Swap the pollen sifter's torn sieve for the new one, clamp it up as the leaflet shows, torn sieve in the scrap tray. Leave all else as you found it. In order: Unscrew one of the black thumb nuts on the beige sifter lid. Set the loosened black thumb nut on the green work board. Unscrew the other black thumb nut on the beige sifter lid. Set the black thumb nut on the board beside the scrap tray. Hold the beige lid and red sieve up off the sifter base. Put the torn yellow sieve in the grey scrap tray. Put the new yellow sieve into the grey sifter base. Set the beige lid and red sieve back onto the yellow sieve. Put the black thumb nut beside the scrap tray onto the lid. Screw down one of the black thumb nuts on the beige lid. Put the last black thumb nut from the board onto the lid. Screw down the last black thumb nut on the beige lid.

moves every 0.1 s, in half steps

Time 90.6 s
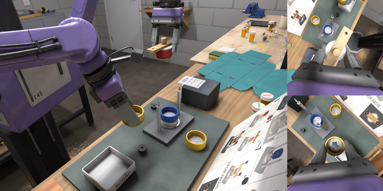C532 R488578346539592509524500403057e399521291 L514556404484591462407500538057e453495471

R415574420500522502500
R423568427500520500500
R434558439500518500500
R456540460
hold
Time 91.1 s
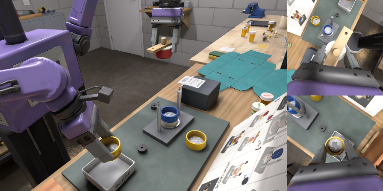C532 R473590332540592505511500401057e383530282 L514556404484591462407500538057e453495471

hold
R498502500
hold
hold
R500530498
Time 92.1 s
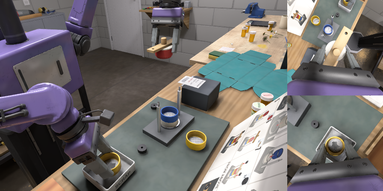C532 R473603330539592504510500400057e384534281 L514556404484591462407500538057e453495471

R498520502500500500507
hold
hold
R500500500
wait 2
R500460500
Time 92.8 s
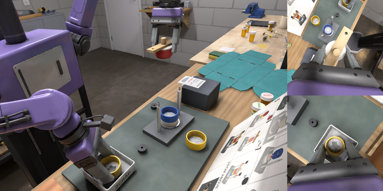C532 R473605331539592504510500400064e385534281 L514556404484591462407500538057e453495471

R506424502500502500500
R538406512500508498500
R573418525500514498500
R609444537500520498500
R628464545500522500516
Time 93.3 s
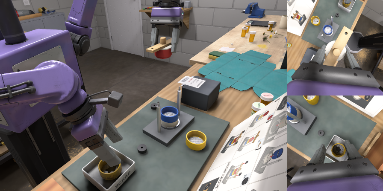C532 R481591333540592501504500400064e391527285 L514555404485591462407500538057e453495471

R638476550500524498500
R638480552500524496500
R638480552500526494500
R638484550498526494500
R638498550498526494500
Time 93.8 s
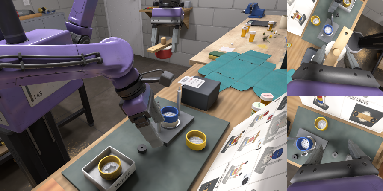C532 R506587342540591495488500401080e417522302 L514556404485591462407500538057e453495471

R634516548498526494500
R620530543500522494500
R601534534500520494500
R567526521
hold
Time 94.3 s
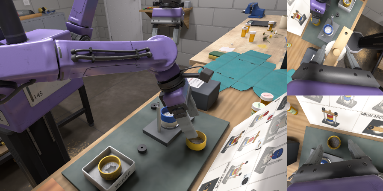C532 R531591352541590488472500404080e435528320 L514556404484591462407500538057e453495471

R512504502
hold
hold
hold
R502532500
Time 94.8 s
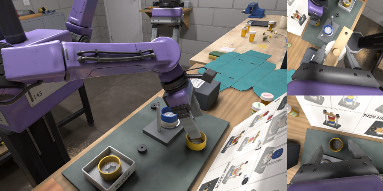C532 R533592352542590487471500404080e436529321 L514556404484591462407500538057e453495471

R502560500
R500576500
R500568498
R500550500
R500534500
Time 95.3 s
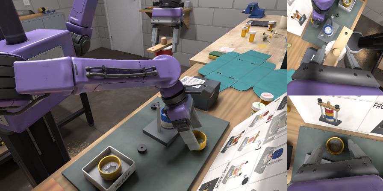C532 R533604352542590487471500404080e438534321 L514556404484591462407500538057e453495471

R500520502
hold
hold
R498500500500500500470
hold
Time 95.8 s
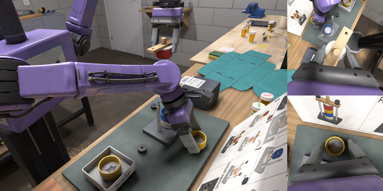C532 R533606352542590487471500404068e439536321 L514556404484591462407500538057e453495471

hold
hold
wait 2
R498478504500496500504
R492456510500490500500
R483436521500478502500
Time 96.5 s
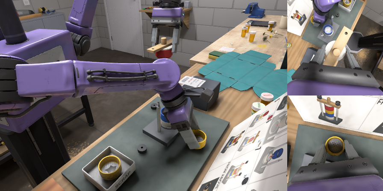C532 R533605353542590488472500404057e438534320 L514556404484591462407500538057e453495471

R473428531500468504500
R468430539500460506500
R466432543502456506500
R466436543502454504500
R466436543502454502500
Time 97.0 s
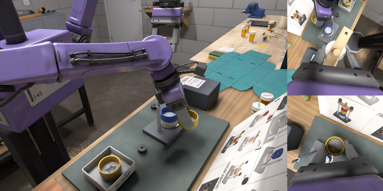C532 R527590360541591499498500400057e433528317 L514556404484591462407500538057e453495471

R464438545500454500500
R464438545500456500500
R464438545502456498500
R466438543502456498500
R466440541502456496500
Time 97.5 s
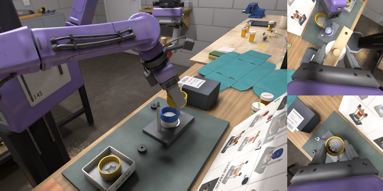C532 R520577369540591512529500404057e429524314 L514556404484591462407500538057e453495471

R468444539502460496500
R479460527500470496500
R487478515
hold
hold
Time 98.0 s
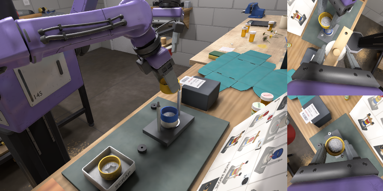C532 R516570374539590520547499412057e427523312 L514556404484591462407500538057e453495471

R500500500
hold
R500522500
R500562500502500500500
R500596500e511530486
R502604500
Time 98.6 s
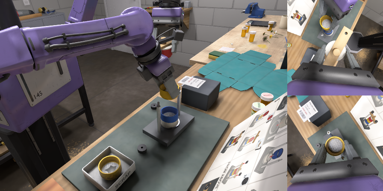C532 R516577374539590521547500412057e428526311 L514556404484591462407500538057e453495471

R500590500
R500566502
R498546502
R498530500
R498518500
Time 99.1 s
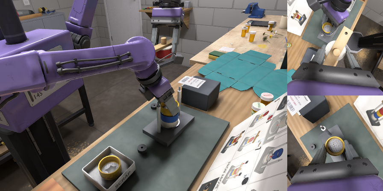C532 R516591374539590521547500412057e430530310 L514556404484591462407500538057e453495471

hold
hold
R500502500500500500515
hold
hold
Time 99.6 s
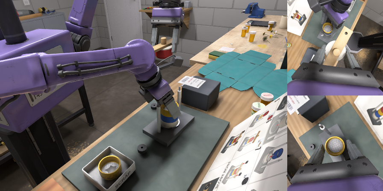C532 R516592374539590521547500412072e430531310 L514556404484591462407500538057e453495471

R500500500
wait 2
R500494500
R500464500
R498432500
R494404496496494500500
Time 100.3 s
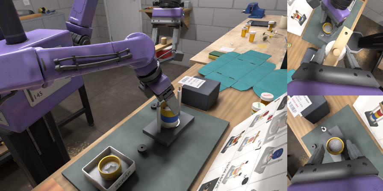C532 R516586374539590521547500412072e429529310 L514556404484591462407500538057e453495471

R488402490492486502500
R481430479486474503500
R475466471480466505500
R471498467478460505500
R469514465478456505474
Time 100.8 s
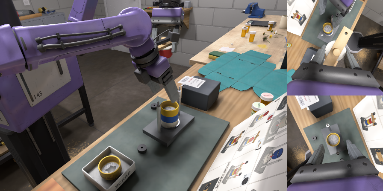C532 R512576369533593518563492423066e426524310 L514556404484591462407500538057e453495471

R467520465478454505500
R467522465478454507500
R467524465478454507500
R467524465480456509500
R467524465482454507500
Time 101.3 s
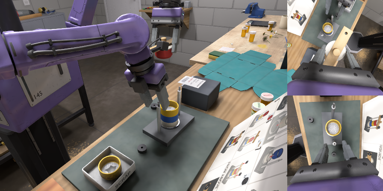C532 R505581362524596513585485449046e424524307 L514556404484591462407500538057e453495471

R467524465482454509500
R469524465484454509500
R471526467484454509500
R473528471486454509500
R473532471486452511500
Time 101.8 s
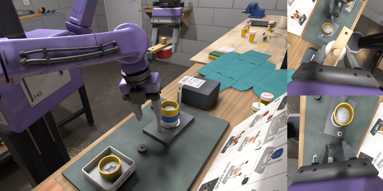C532 R500586355515598508597487480046e422524305 L514556404484591462407500538057e453495471

R475534473486452511500
R477538475488452511500 L500502494
R479542477488452511500 L499518472
R479542477490454512500 L498536444
R481544477490452512500 L498556416
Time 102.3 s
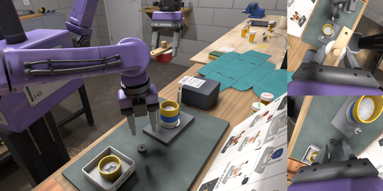C532 R495594351505600503599494514046e422525304 L514559399484591462408500538057e454495469

R481542477492456512500 L496564404
R487530483494468510500 L496562406
L497552422498498498500
L498534448
R498500502500498500500
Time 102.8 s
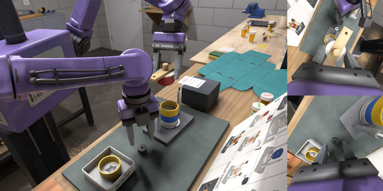C532 R493599348500600500595500531046e423527304 L514570383485591462407500537057e460498457

hold
hold
hold
hold
L505512472
L512526448500502502500
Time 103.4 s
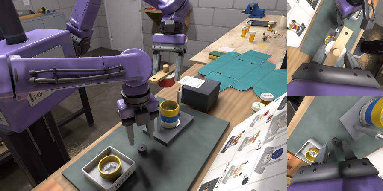C532 R493598348500600500595499532046e423527304 L514570381485591461407501537057e460498456

L512546440
L512558454
L505558476
L500550492
L498536500
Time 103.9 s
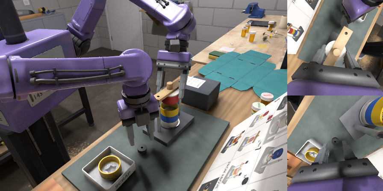C532 R493599348500600500595500532046e423527304 L516581374484591461408500538057e465503448

L498528500
L500522500
L502520500
L500520500
L500520500
